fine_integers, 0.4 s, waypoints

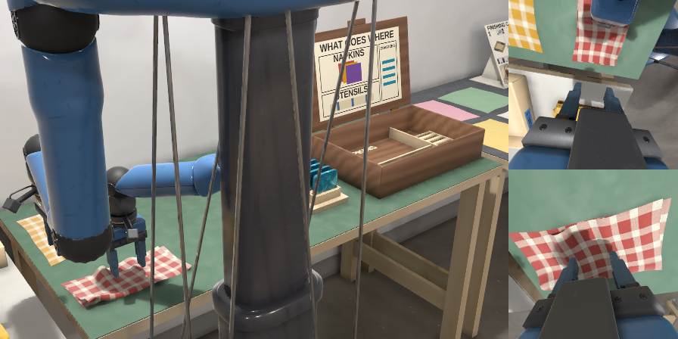R 425 10 835, 0 0 -100, 0 -100 0, 60. L 427 164 953, 0 0 -100, -100 0 0, 44. Base. Camera -783 507 1678, 73 -53 -42, -59 -81 -1
42529,983,83485,31407,-51,4,6034,42706,16385,95274,22173,-22243,41,4407,0,0,0

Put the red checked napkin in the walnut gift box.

42583,1113,81530,31432,-53,24,6034,42712,16374,95275,22173,-22243,45,4407,3,10,0
